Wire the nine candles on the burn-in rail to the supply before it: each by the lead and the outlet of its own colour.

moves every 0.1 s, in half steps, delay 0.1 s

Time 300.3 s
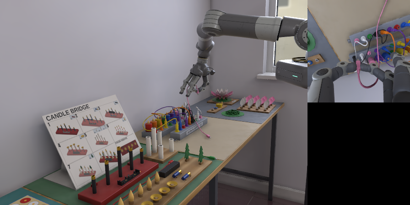C514 R557594702484598509415491448005t500484657i530598675m500512659r470595676e565498604

R432502495520564501500
R434506495522564500500
R440518494521560497500
R450534496517552495500
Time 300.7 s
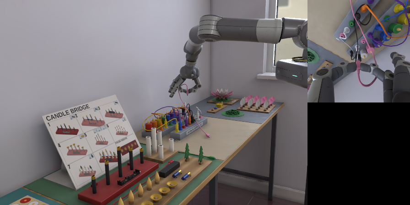C514 R542595701492595530400494495005t500484657i530598675m500512659r470595676e557503587

R466566498511530498500e494550487
R480590499e503548509
R494590501502500500500e505552509
R500578500502500500500e505544509
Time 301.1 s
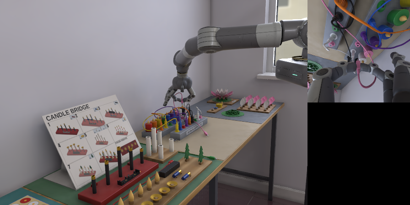C514 R536610701501593536401495514005t500484657i530598675m500512659r470595676e556515584

R501556496e503534505
R500530500e503518505
R502516500
hold
